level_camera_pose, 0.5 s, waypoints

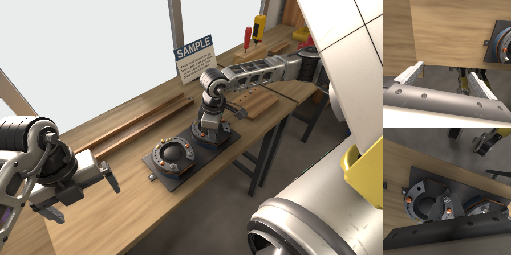R 41 513 456, 0 100 0, -29 0 -96, 22. L -248 415 193, 0 100 0, 85 0 53, 110. Base. Camera 582, -4 72 70, 100 6 0
R510628364500600500471500404022 L438604298500600500585500553110 B500500500

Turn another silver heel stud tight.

R510628364500600500566501424022
